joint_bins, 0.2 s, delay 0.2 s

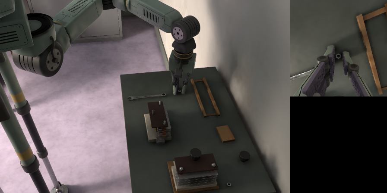R joints -45 99 89 113 82 87 59, 670 -91 799, 0 0 -100, 80 -60 0, 15. Torso joints 585. Base. Camera 260 -808 1528, 26 68 -69, 93 -36 -1

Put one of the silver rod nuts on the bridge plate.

128 128 128 128 128 128 128 14 128 128 128 128
